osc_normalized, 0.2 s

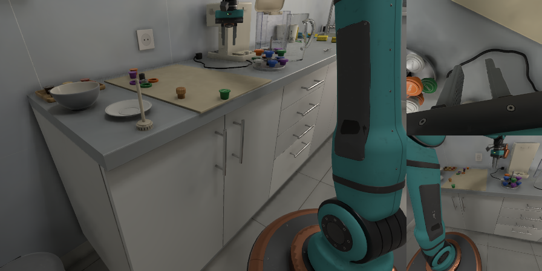R 669 -385 967, 0 0 -100, 85 53 -1, 33. Camera 109 511 1085, 55 -69 -47, -79 -61 -3

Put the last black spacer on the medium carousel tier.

[0.144, 0.263, -0.030, -0.005, 0.004, 0.037, 0.42]
